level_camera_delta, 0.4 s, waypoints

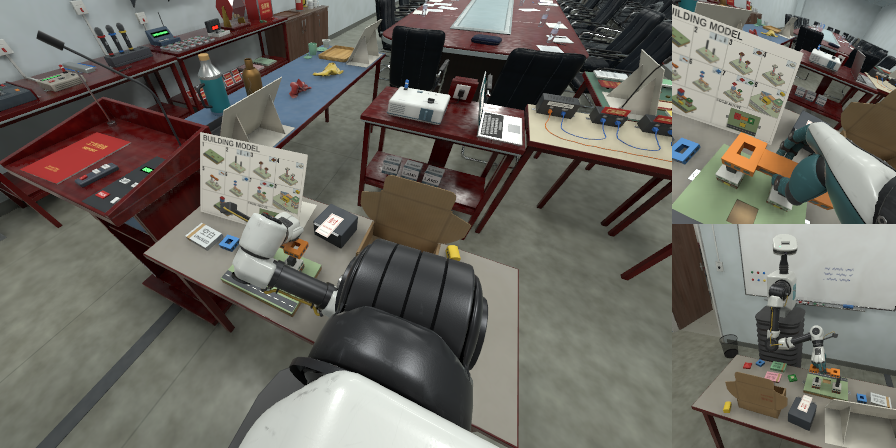R -162 561 445, -29 94 15, 44 -1 90, 22, tips 15 30 124, 24 66 125, 7 67 125, -10 43 56, -22 41 51. Base. Head -65 48. Camera 729, 0 74 67, 100 0 0

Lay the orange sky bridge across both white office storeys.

R477510512501499499485t504532486i498481493m499485493r500500500l500500500
